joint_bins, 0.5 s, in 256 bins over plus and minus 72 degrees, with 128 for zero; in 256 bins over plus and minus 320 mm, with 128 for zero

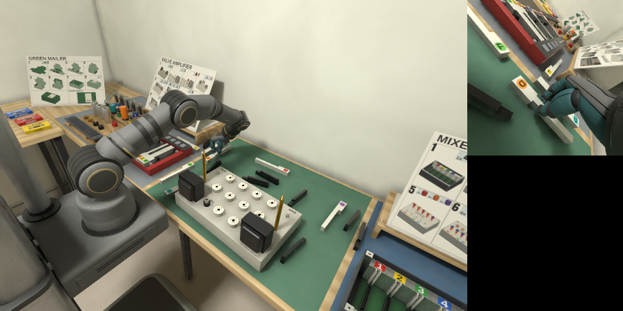R joints 9 60 9 61 31 68 -112, 565 67 25, 0 0 -100, -7 100 0, 7, tips 13 30 106, 18 50 107, 3 49 106. Torso joints 541. Base. Camera -87 -539 610, 65 51 -56, 64 -77 5

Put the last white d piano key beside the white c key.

116 94 134 162 132 117 143 0 128 128 128 128 128 128 128 128 128 128 128 128 128
